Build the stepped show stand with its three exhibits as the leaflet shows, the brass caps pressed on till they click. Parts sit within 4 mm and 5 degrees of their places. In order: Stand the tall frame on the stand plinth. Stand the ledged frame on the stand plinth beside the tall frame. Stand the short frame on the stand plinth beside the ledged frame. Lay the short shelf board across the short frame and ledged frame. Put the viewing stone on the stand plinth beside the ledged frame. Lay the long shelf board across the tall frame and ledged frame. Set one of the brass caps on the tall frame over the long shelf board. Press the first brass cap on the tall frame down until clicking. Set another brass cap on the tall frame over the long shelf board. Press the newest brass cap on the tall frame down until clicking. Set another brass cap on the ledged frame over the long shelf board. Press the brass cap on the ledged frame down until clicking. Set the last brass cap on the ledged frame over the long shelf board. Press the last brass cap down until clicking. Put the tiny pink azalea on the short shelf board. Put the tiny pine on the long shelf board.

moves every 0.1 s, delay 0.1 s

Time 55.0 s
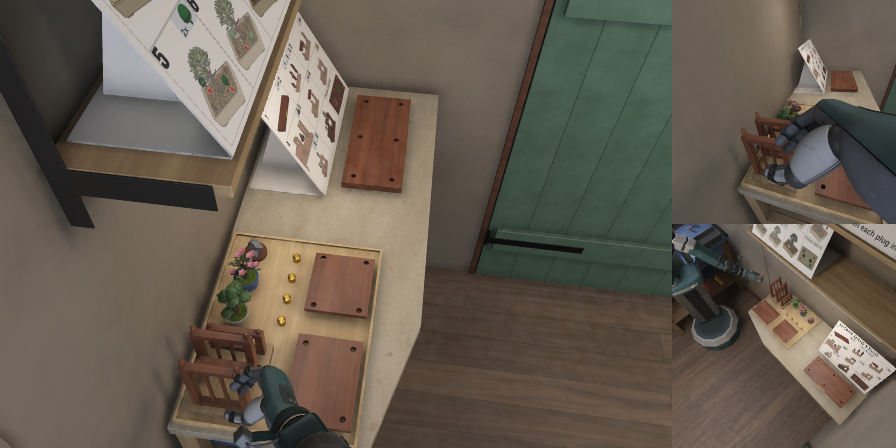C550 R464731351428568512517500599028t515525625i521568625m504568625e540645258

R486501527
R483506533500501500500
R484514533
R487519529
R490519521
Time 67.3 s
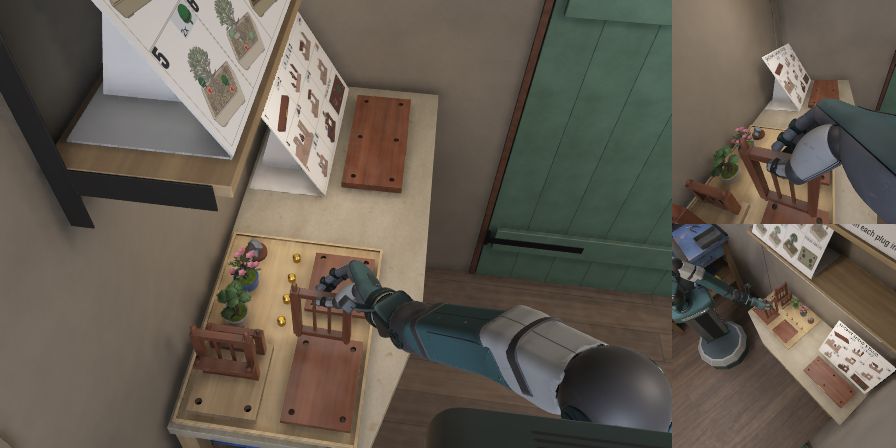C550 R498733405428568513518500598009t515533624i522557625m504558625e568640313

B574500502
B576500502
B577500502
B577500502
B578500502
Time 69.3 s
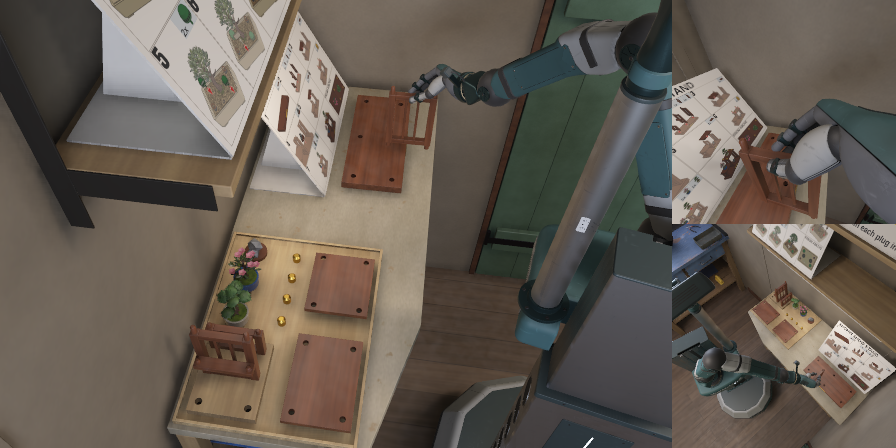C550 R548733541427568511515500599009t515533624i521557626m504558625e620640451

B540500501
B536500501
B531500501
B526500501
B521500501
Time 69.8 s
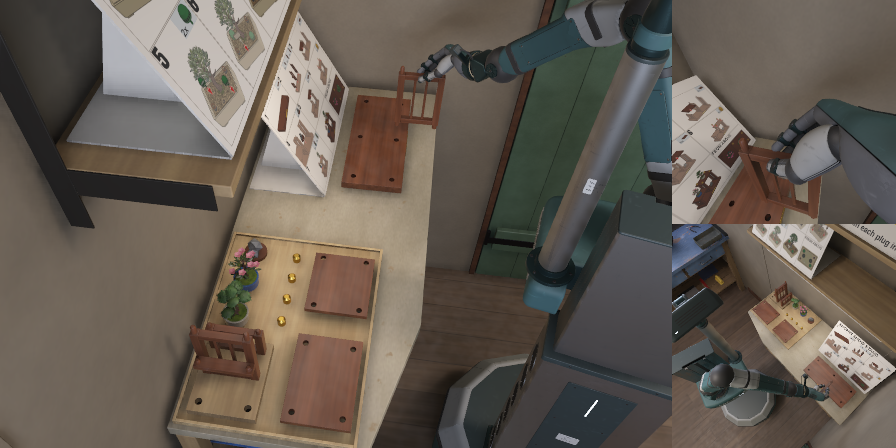C550 R554734559427568511515500599009t515533624i521557626m504558625e627640470

B516500500
B511500500
B506500500
hold
hold
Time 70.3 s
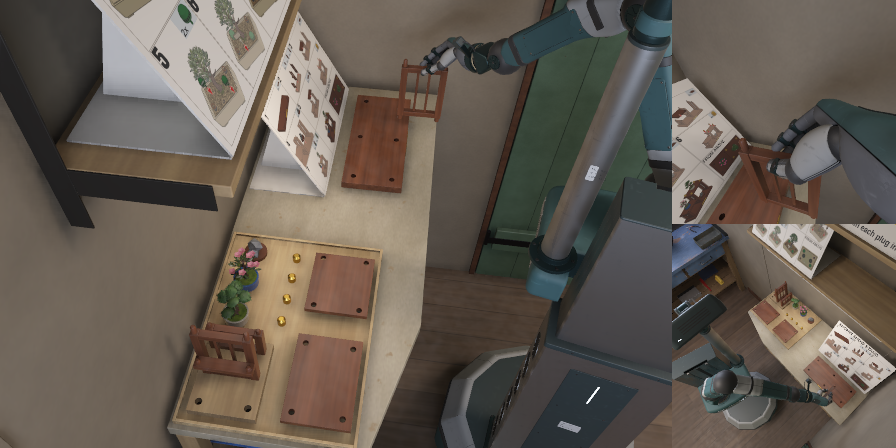C550 R556733565427568511515500599009t515533624i521557626m504558625e630640477

hold
hold
R495501508
R488501516
R481503527
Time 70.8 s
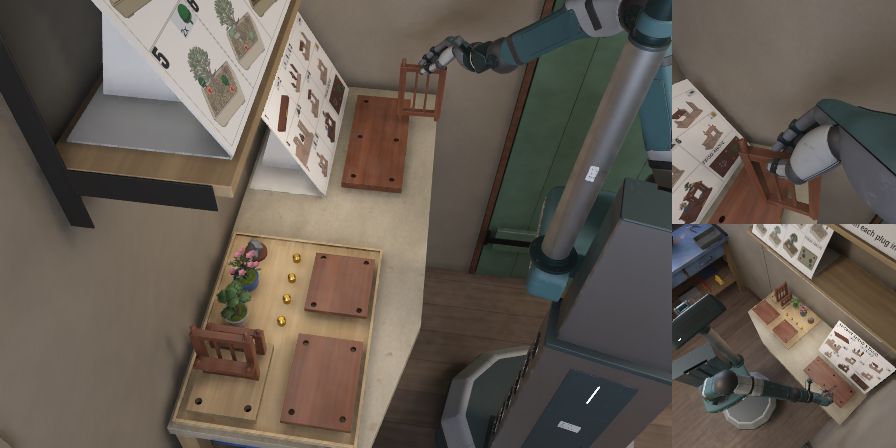C550 R553734568427568511515500599009t515533624i521557626m504558625e628642480

R477503534499501501500
R474504538
R473504540
R474505539
R478507534
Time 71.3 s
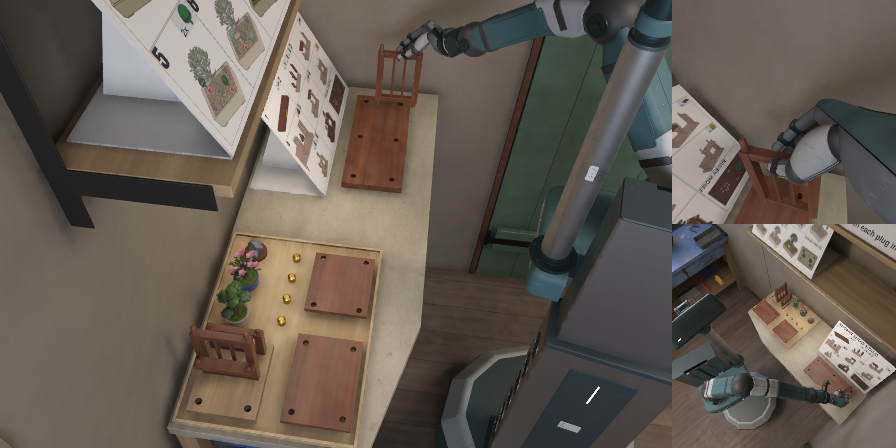C550 R541736584427568510515501599009t515533624i521557626m504558625e621652489

R486511523500501501500
R494513512
R499509504
hold
hold
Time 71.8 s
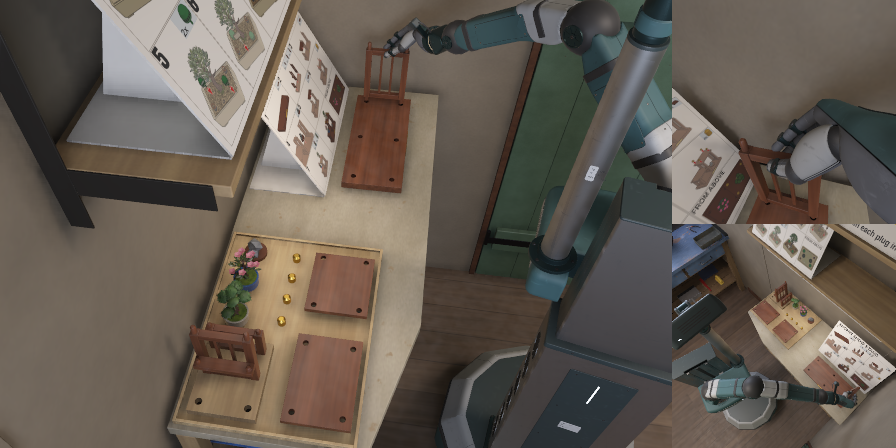C550 R535741593427567511516502599009t515533624i521557626m504558625e616662497

hold
hold
R501500500
R501502500
R501504500
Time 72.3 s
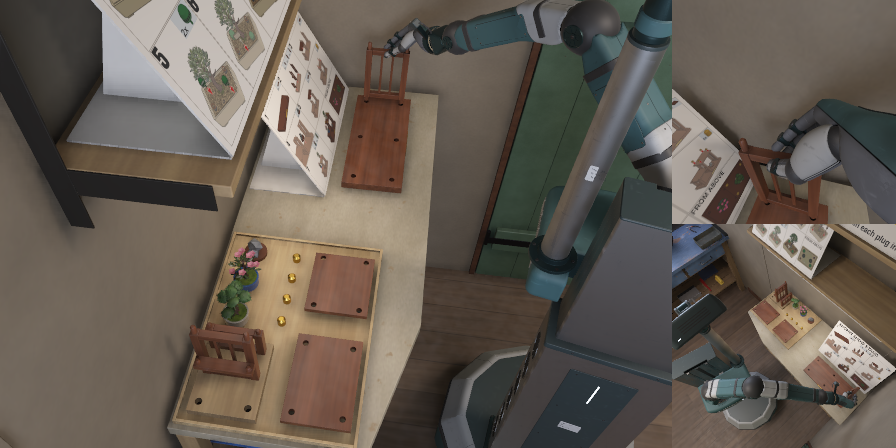C550 R535741593427567511516502599009t515533624i521557626m504558625e616662497

R501505500
R501505500
R500505499
R499505499
R499505499501499499500
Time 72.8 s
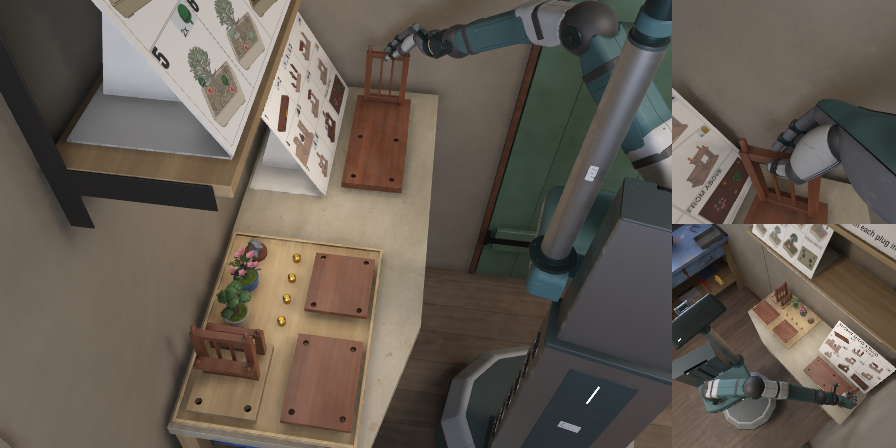C550 R535744593427567511516502599009t515533624i521557626m504558625e615663498

R499504499
R498503498501498499500
R498502498501498499500
R499501499501499499500
hold
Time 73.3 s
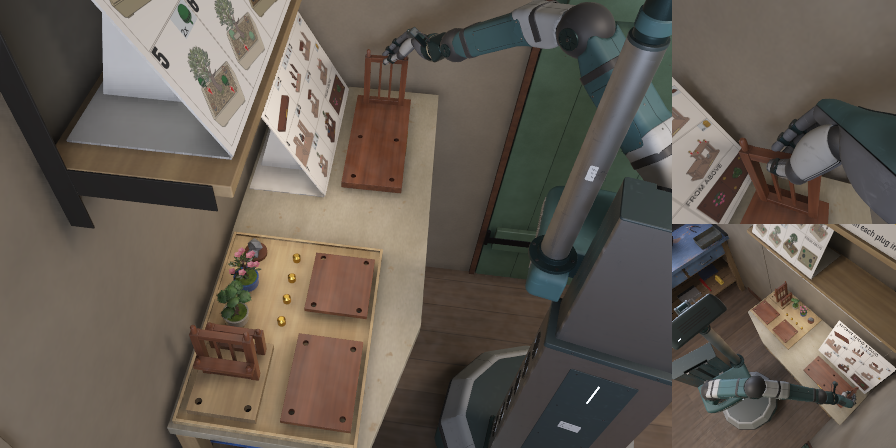C550 R535746592428568510514500599009t515533624i521557626m504558625e614664498

hold
Rt500509498i500495498
Rt500503499i500498499m500499499
Rt500499500i500501500m500501500
Rt500497500i500503500m500503500
Rt500495500i500505500m500505500
Rt500491500i500512500m500510500
Rt500495500i500509500m500508500
Ri500505500
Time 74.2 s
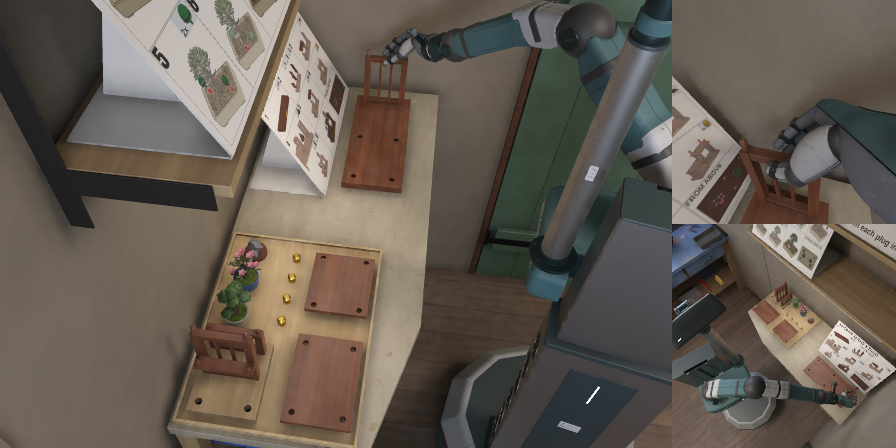C550 R535746592428568510514499599022t515527624i521564626m504564625e614664498

hold
Rt501501500
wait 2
R501498500
R503491499
R507483499500501500500
R509475500500501499500
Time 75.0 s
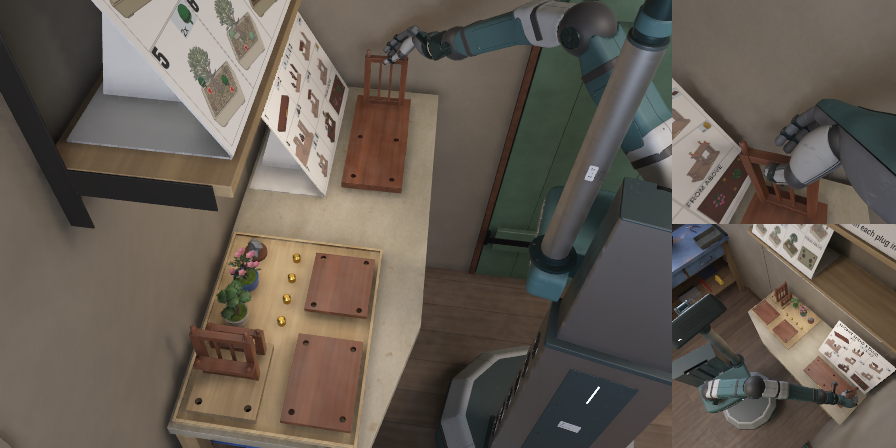C550 R535743592428568511514499599028t515525624i521569626m504569625e615663498

R510471501
R509474503499500497500
R508481505498500496500
R504489504499499497500
hold
